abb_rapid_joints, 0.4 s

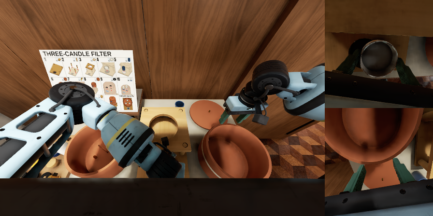R joints 107 62 -82 122 -92 94 -123, 420 -282 177, 0 0 -100, -4 100 0, 62. L joints 105 5 -113 127 55 -78 119, 269 -32 42, 19 -14 -97, -18 -98 10, 79. Torso joints 432. Base. Head 0 51. Camera 176 0 557, 63 0 -78, 0 -100 0
T_ROB_R: MoveAbsJ [106.7,61.6,-81.8,121.8,-92.0,93.6,-122.7], vmax, fine, tool0;
T_ROB_R: g_MoveTo 62.3;
T_ROB_L: MoveAbsJ [104.8,4.8,-112.7,126.9,54.7,-77.7,119.3], vmax, fine, tool0;
T_ROB_L: g_MoveTo 79.4;
Set_torso [432.3];
Set_base [0.0,0.0,0.0];
Set_head [0.1,50.9];

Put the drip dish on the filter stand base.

T_ROB_R: MoveAbsJ [106.9,61.7,-81.7,121.8,-91.9,93.7,-122.6], vmax, fine, tool0;
T_ROB_L: MoveAbsJ [103.2,3.6,-114.7,125.6,48.9,-75.5,121.5], vmax, fine, tool0;
T_ROB_L: g_MoveTo 67.1;
Set_torso [431.2];
Set_base [-0.1,0.0,0.0];
